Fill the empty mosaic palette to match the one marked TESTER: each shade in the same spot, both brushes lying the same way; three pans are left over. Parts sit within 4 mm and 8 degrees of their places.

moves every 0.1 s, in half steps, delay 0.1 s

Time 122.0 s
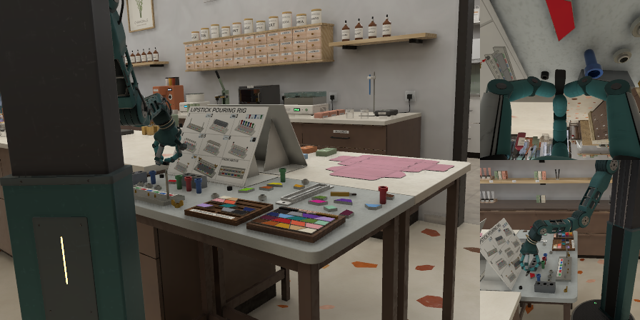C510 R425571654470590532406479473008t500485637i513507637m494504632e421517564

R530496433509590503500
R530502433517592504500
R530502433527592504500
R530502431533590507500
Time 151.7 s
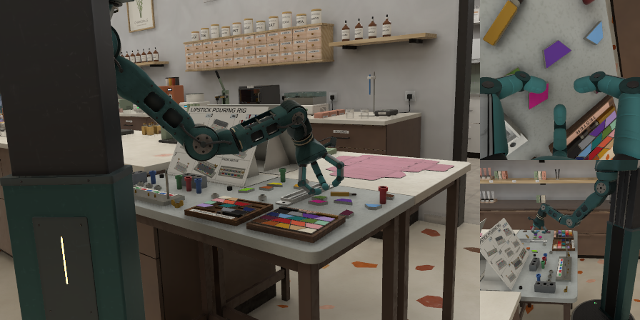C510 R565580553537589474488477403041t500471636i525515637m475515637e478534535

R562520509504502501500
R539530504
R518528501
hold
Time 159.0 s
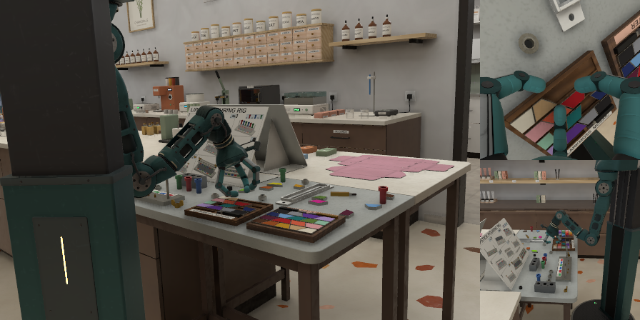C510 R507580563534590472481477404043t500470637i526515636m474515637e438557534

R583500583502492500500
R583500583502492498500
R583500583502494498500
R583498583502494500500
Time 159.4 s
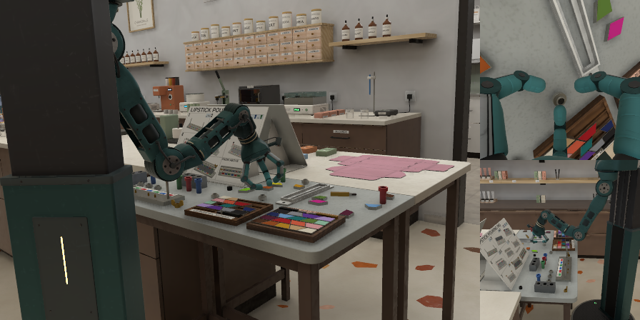C510 R525580581535590474486477404043t500470637i526515636m474515637e454548546

R585500580502492500500
R578504575
R569510569502494498500
R548518548
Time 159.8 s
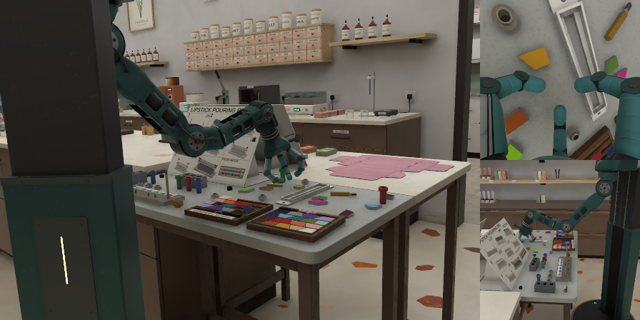C510 R542581598536590475489477403043t500470637i526515636m474515637e469532558

R526526524
R509520509
hold
hold
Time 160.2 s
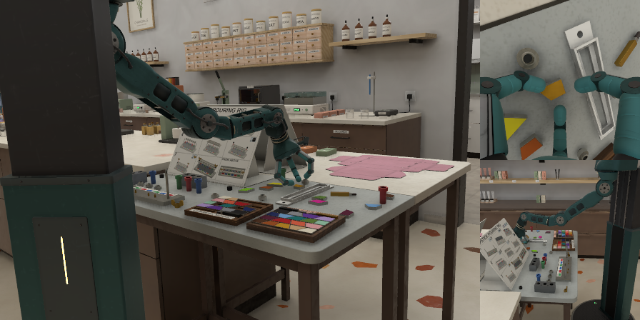C510 R547585604537590476491477403043t500470637i526515636m474515637e472528561

hold
R502508498
R502514500
R500514500
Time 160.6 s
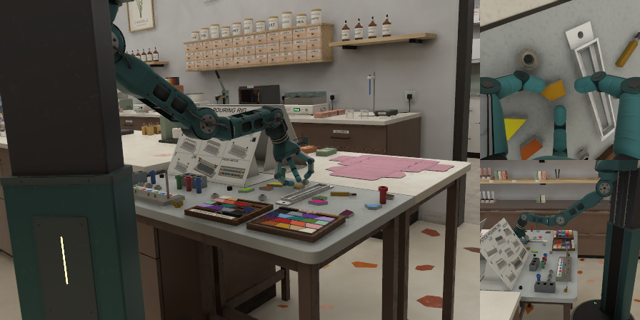C510 R547586603537590476491478403043t500470637i526515636m474515637e472528561

R500510500t500503500i498499500m503499500
R500506500t500506500i496498500m504497500
R500502500
Rt500504500i496498500m504497500
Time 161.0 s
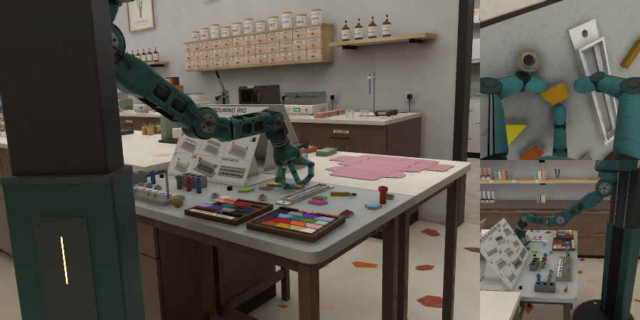C510 R548588603537590476491478403037t500474636i523514636m477513637e472528561

Rt500503500i496498500m504497500
Ri496498500m502499500
Rt500499499i499499499m502499498
Rt500502497i497498497m505497496
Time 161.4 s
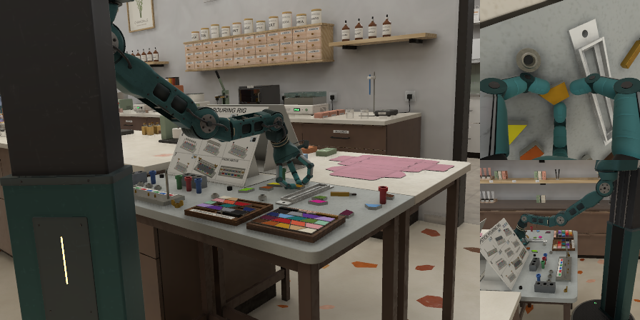C510 R547588603537590476491478403030t500476637i519511636m479512637e472528561

Rt500504496i495497496m508495494
Rt500505497m507496496
R498496498t500506497i496498498m508495496
R493478495500498500500
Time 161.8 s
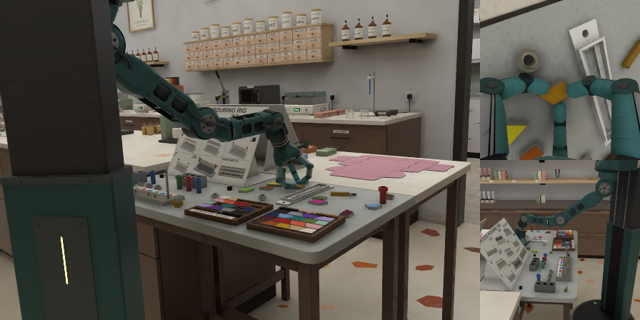C510 R547588603537590476491478403027t500475636i515509632m479512636e471528561

R486462486i498499500
R466460465500496500500
R447466443500494500500
R429478428500494500500
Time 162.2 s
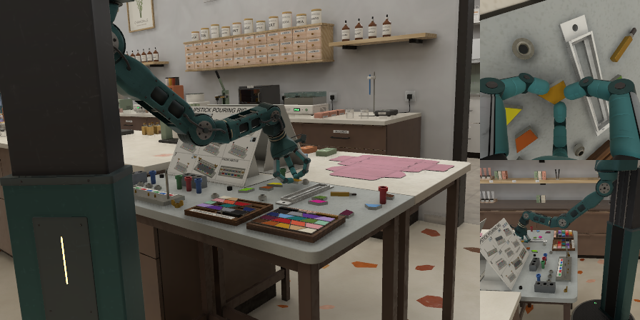C510 R544581600538590477493478403025t500475636i513507632m480512636e468534557

R419492417500494500500
R416500411498492502500
R414502412498492502500
R414502414498492502500
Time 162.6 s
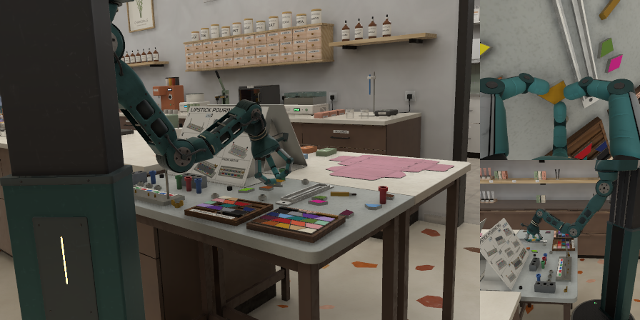C510 R525578580539590481499479402025t500476636i513507632m480512637e449552540

R414502414498492502500
R419502417498494500500
R426506424498494500500
R447512445
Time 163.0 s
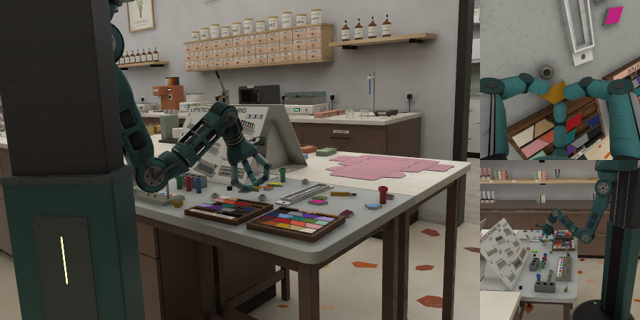C510 R507579562541590483505479402025t500476636i513507632m480512637e433559528

R469520466498498502500
R486518486t500506497m508494495
hold
hold
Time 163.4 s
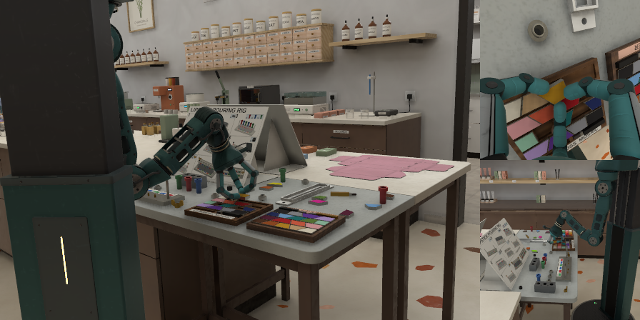C510 R501582556540590483507479403025t500476636i513507632m480512637e427560525

hold
R500500498498508500500
R500502498500516500500m508494495
R498504500500512500500m508494495
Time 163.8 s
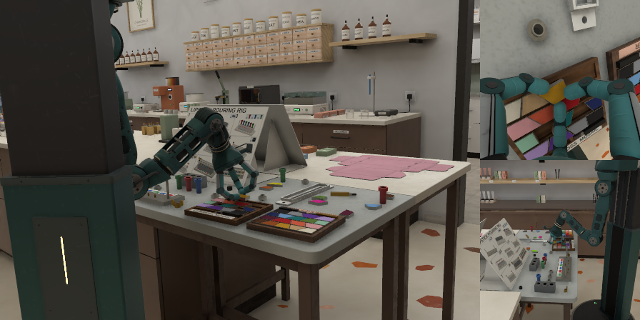C510 R501582556539590481503478403025t500476636i513507632m480512637e427560525

R498506500m508494495
R500508500m508494495
R500508500m508494495
R498506500m508494495
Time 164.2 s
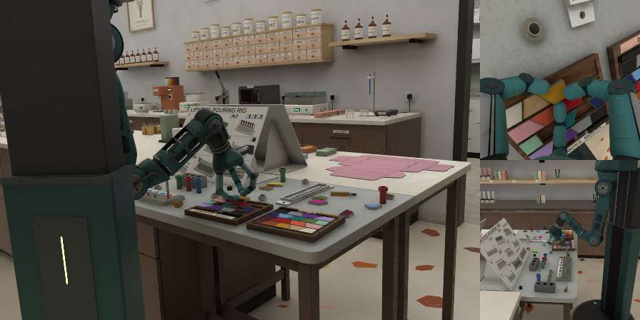C510 R501583556539590479500478402025t500476636i513507632m480512637e427560525

Rt500505498m506495496
R498502502t500502499m502498499
Rt500500499m499500500
Rt500499499i501501500m498501500
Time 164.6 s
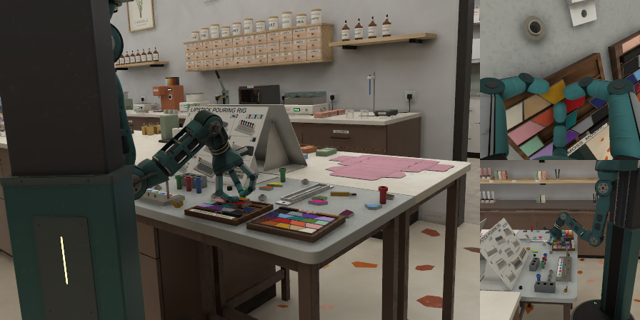C510 R500584556539590479500478402025t500475637i513507632m480512636e426560525

Rt500498499i502501500m498501500
Rt500497500i503502500m497502501
Ri503502500m496502501
Rm495503501
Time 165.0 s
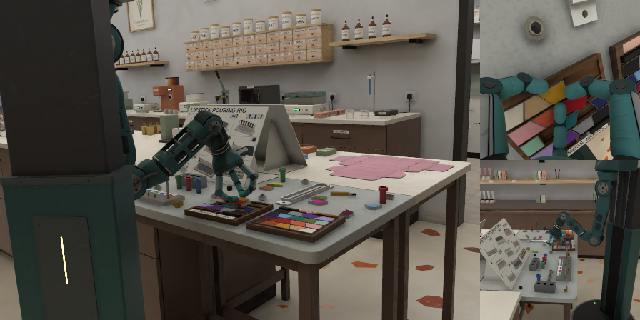C510 R501584556539590480500478402029t500473636i515509632m479512636e426560525

hold
Rm495503502
R498498498
Rm495503502
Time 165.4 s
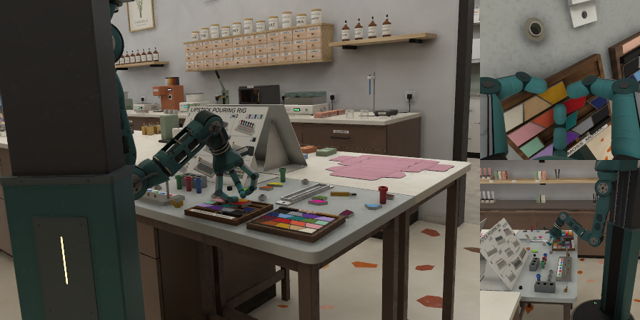C510 R501584556539590480500478402032t500472636i516509632m477513635e426560525

R498498500m495503502
hold
hold
hold
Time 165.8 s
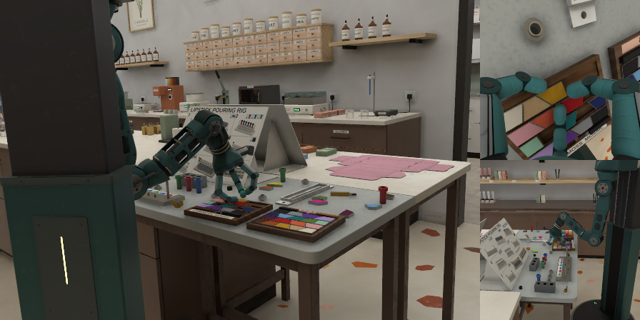C510 R501583556539590480500478402034t500472636i516509632m475514636e427560525

R501490510504496501500m497502502
R508480525509490507500t500498500i504503501m495503502
R520482554516480514500i507504503m495503501
R532492580522470523500i508504503m500500499
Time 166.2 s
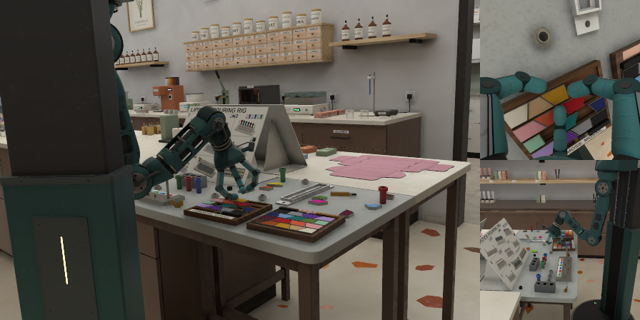C510 R502581560537592486506483402039t500471636i518511633m472516638e429559526

R541498599525462531500i506503503m503498499
R544498607527458532500m504498499
R542498603525460533500
R538498595521462531500
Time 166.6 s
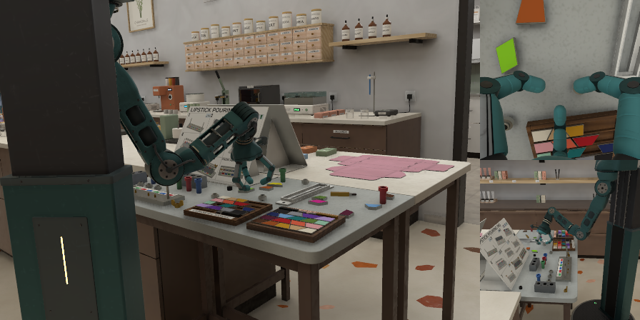C510 R510581582516598511535505406043t500470636i525514636m473515637e449553534

R533500584518466528500
R526504567514474524500
R523508557511478521500
R520512550509482517500
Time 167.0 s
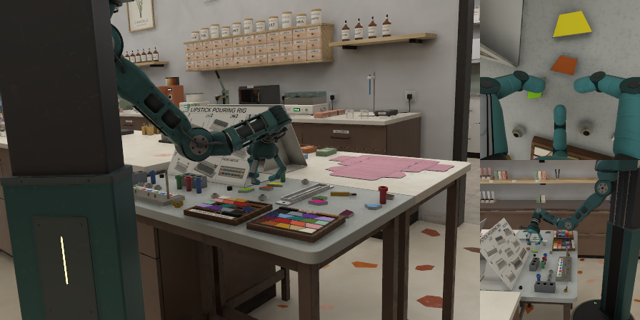C510 R516581601489597523553525419043t500470636i525515636m474515637e472536546

R514522536506486511500
R507526523503490508500
R501516510
R500506502
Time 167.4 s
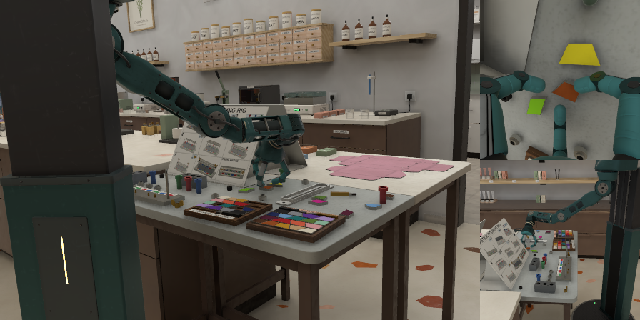C510 R518585607481595525557531424043t500470636i525515636m474515637e481524551

hold
R500500498
hold
hold
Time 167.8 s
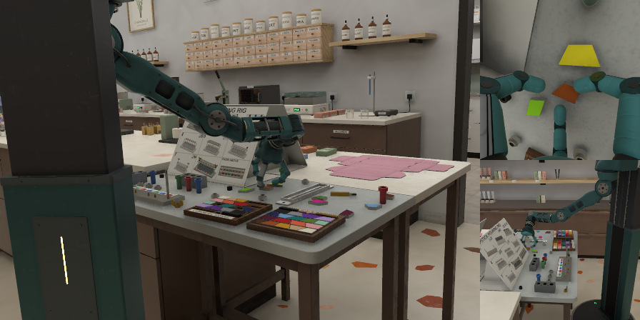C510 R518586606481595525557531424043t500470636i525515636m474515637e480525551

hold
R500500498
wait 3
R500506500500504500500
R500512498500506500500
R500512498
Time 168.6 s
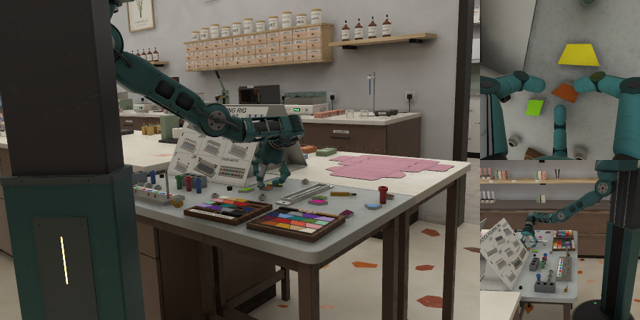C510 R518586606482595525556531423043t500470636i525515636m474515637e480525550

R502510500t500503500i498499500m503498499
Rt500505500i496498500m505497499
R500502500
Rt500504500i496498500m504497500
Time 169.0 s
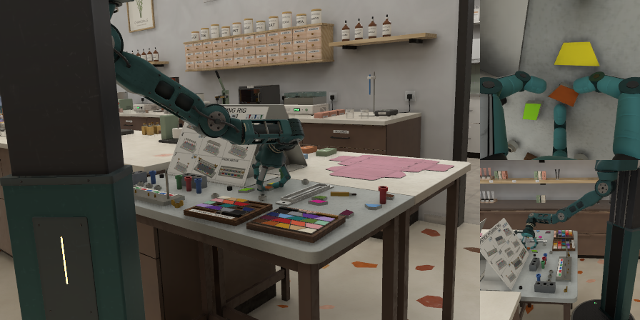C510 R519588606482595525555531423036t500473636i523513636m477513636e480525550

Ri496498500m504498500
Rt500503500i499499500m501499500
Rt500503501i501500500m499500500
Rt500499500i498499499m502499499
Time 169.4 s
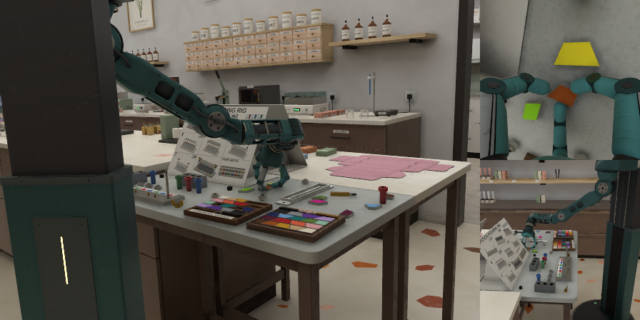C510 R518588606482595525555531423031t500477636i521512637m479512637e480525550

Rt500500499i495497498m505497498
Rt500502498i492495496m508495496
Rt500504497i491495495m509495495
Rt500503498
hold
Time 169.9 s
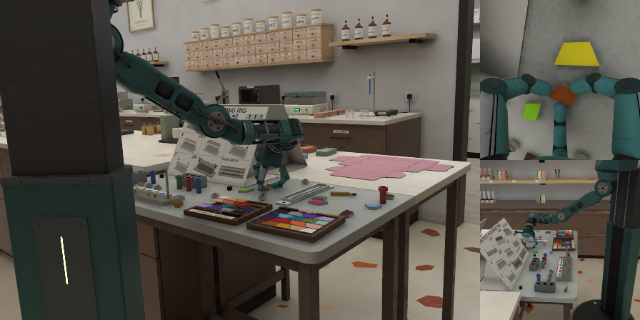C510 R518588606482595525555531423029t500480634i521512637m479512637e480525550

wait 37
R502496500500498498500
R512476500500494488500
R525454502502488475500
R540454500503476453500
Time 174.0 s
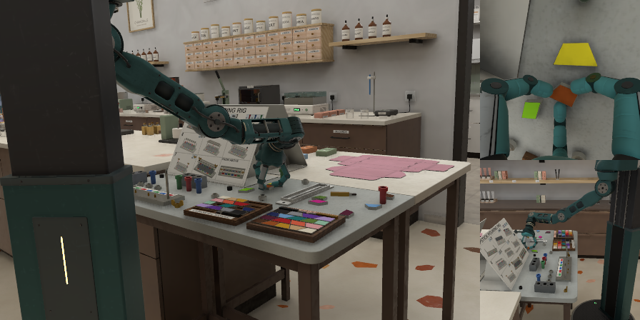C510 R520586606485596525558529424029t500481633i521512637m479512637e479526550

R556466496502464433500
R560472495499456425500
R558474497497454426500
R550472499493452428500
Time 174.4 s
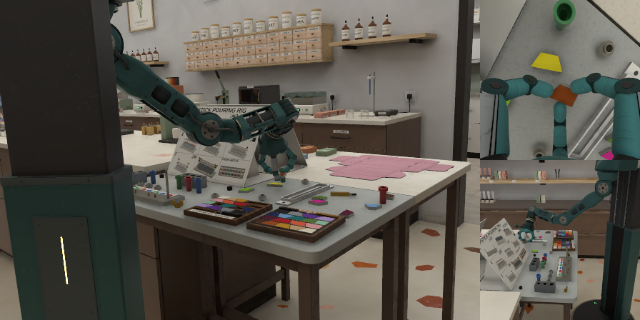C510 R534577605527592528583492445028t500481633i521512637m479512637e474533550

R542470500490448431500
R534468499484446434500
R524466496480446434500
R514466496475444439500
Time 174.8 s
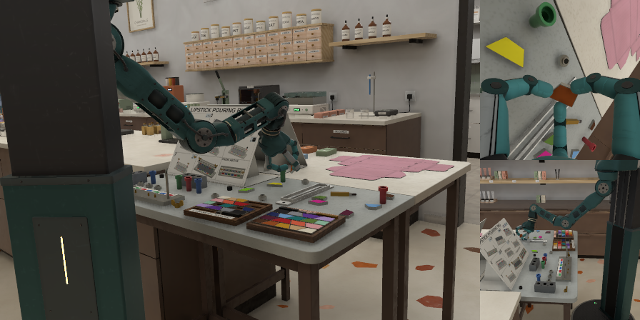C510 R543570605557573538582445482028t500481633i521512637m479512637e468538549

R503470493469442444500
R492476489464440447500
R486484486458440452500
R477494479453442458500
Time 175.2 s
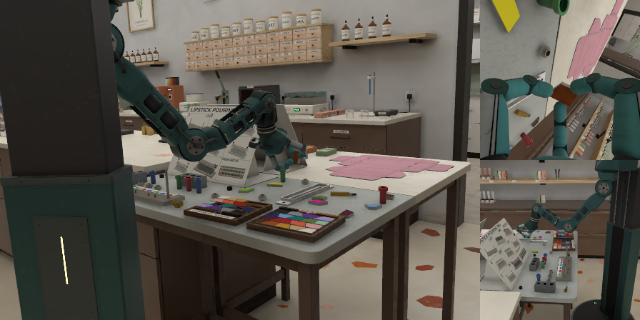C510 R543564603564557551550418530028t500481633i521512637m479512637e462543548

R469504470448442463500
R464514461443444470500
R461520453438446479500
R457528442433446486500
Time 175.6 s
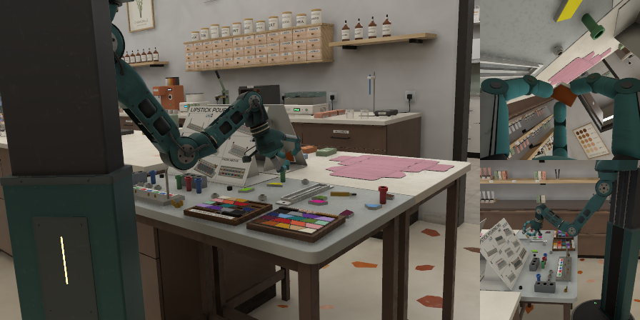C510 R536565596556563553507432573028t500481633i521512637m479512637e455547546

R453532430430450492500
R448534421427454501500
R445532413426458507500
R445526405427462513500
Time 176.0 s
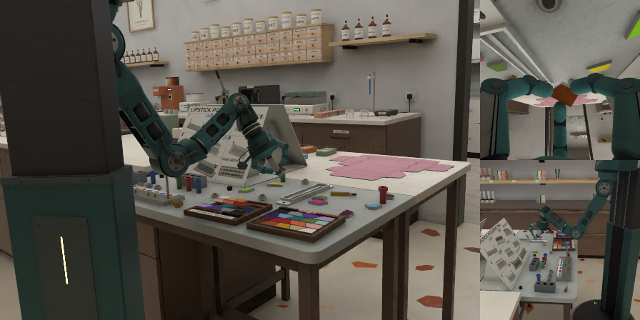C510 R525572579542585533473477594028t500481633i521512637m480512637e448551543

R443522403428466517500
R443520403431470522500
R446522407437476524500
R457528430452484519500
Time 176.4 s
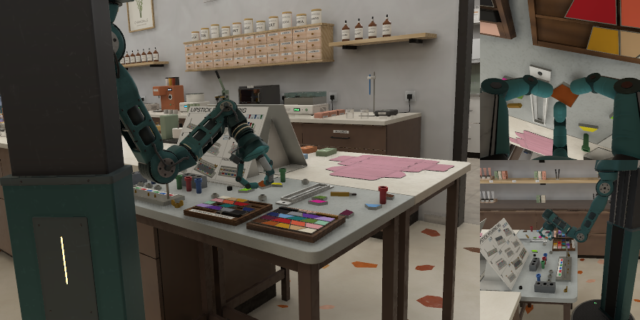C510 R514577560528596498452516587028t500481633i521512637m480512637e443554541

R471532456468490513500
R487522478485496506500
hold
hold
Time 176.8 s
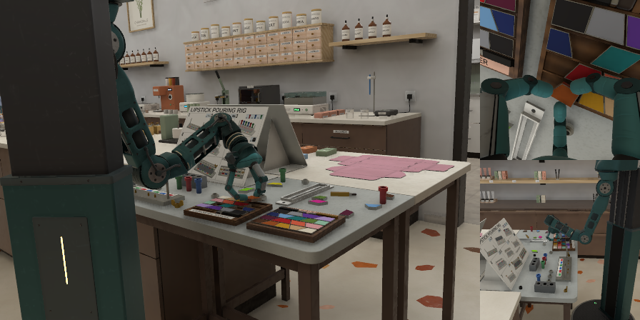C510 R507582548519595475443531576028t500481633i521512637m480512637e438556537

hold
hold
hold
R500500502
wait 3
R497500505498482500500
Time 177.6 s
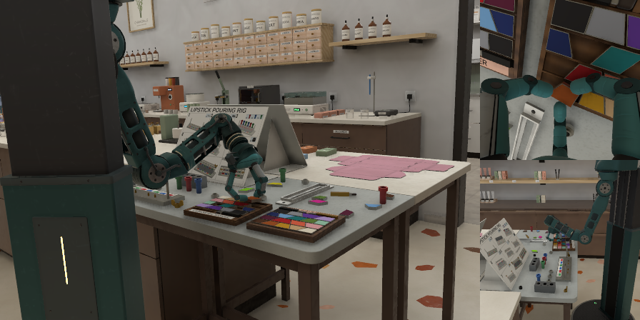C510 R508582548519595476443531576028t500481633i521512637m480512637e438556537

R495502507498466500500
R497504505500474500500
R498506500
R500508500
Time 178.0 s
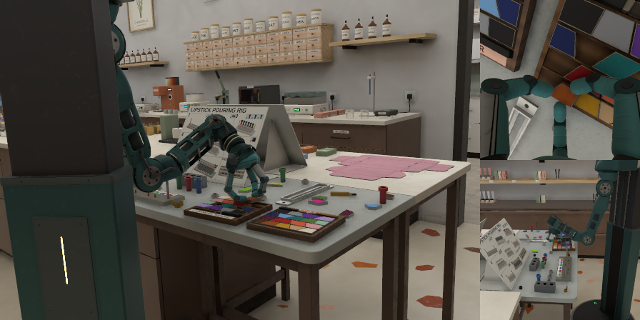C510 R507583549523595478431531566028t500481633i521512637m480512637e434558534

R500508502
R500506502
R498502502
Rt500498501i494497497m506496496
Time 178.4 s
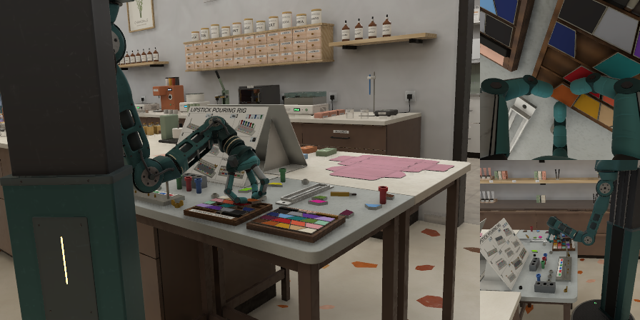C510 R507584550523595478431531566028t500481633i521512636m479512637e434558534

R498502500t500495502i499499499m501499498
Rt500493503i502501500m498501499
R500502500i503502500m498501499
Rm498501500
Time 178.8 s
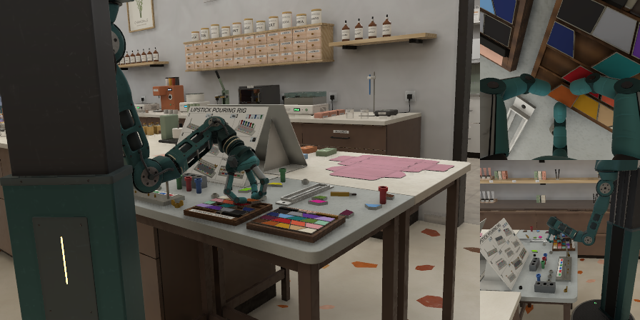C510 R507584550522595478431531566033t500475636i521512636m478512636e434558534

Ri503502501
R500500500i503502502
R500498500
Ri503502502
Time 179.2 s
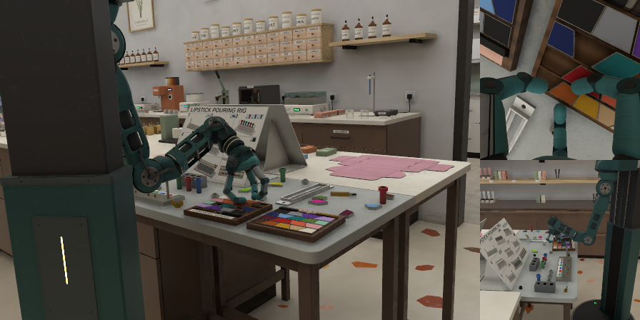C510 R507584550522595478431531566036t500473637i522513636m477513636e434558534

hold
hold
R507468503
R513432506497500496500
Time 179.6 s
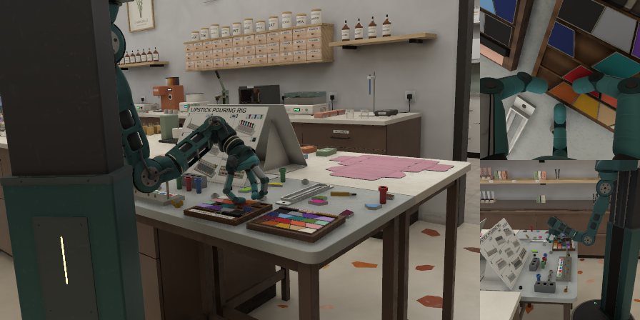C510 R507581550523595478431531566038t500473637i525514637m477513636e435557535

R516410512501498494500i499500500
R513404520507498493500i498499499
R510402541518498487500
R507408562530498481500
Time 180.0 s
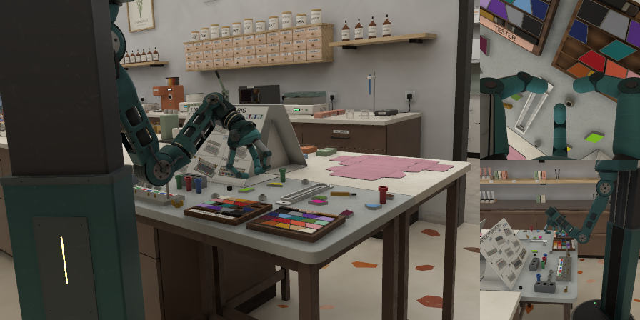C510 R510561555529594485433532567037t500473637i524514637m477513636e443554542

R502422581541498480500
R496438596549498478500
R491454604554500480500
R488466609558500483500
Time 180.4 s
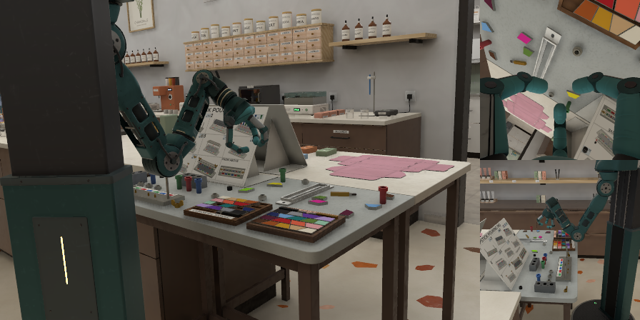C510 R511548573543590513436520574037t500473637i523513636m477513636e445551548

R482474610561500489500
R476478611562502493500
R470476610563502499500
R466472608563504503500
